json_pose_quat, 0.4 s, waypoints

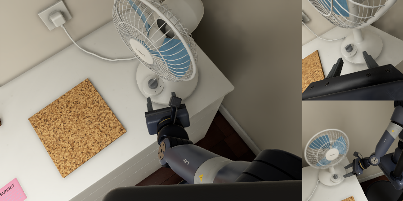R 65 495 84, 31 76 -57, 93 -37 0, 64. Camera -60 253 821, 12 33 -94, 83 -55 -8
{"arm": {"position": [0.065, 0.495, 0.084], "rotation": [0.260, -0.735, -0.495, -0.383], "gripper": 0.064}}

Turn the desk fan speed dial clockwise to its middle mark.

{"arm": {"position": [0.067, 0.510, 0.079], "rotation": [0.256, -0.741, -0.487, -0.386]}}
